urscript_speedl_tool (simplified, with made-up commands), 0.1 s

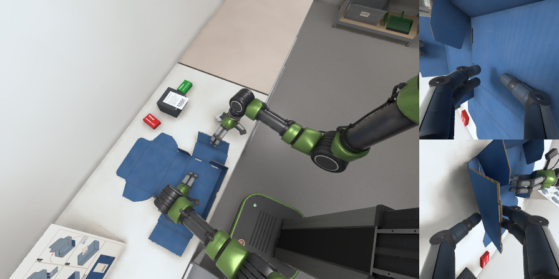R -4 807 365, -55 64 -53, -31 -75 -59, 24, tips 0 -21 146, 12 20 146, -12 20 146. L -110 866 205, 33 66 68, -31 75 -58, 31, tips 0 27 147, 12 -22 147, -12 -21 147. Base. Camera 903, -4 91 42, 100 4 0

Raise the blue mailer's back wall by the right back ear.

right: speedl(in_tool([-0.113, -0.003, 0.014, 0.27, 0.12, -0.08]), a=5)
right: rq_move(201)
right: set_thumb([0.000, 0.000, 0.000])
right: set_index([0.000, 0.000, 0.000])
right: set_middle([0.000, 0.000, 0.000])
left: speedl(in_tool([0.000, 0.000, 0.000, 0.00, 0.00, 0.00]), a=5)
left: rq_move(148)
left: set_thumb([0.000, 0.000, 0.000])
left: set_index([0.000, 0.000, 0.000])
left: set_middle([0.000, 0.000, 0.000])
set_base([0.000, 0.000, 0.00])
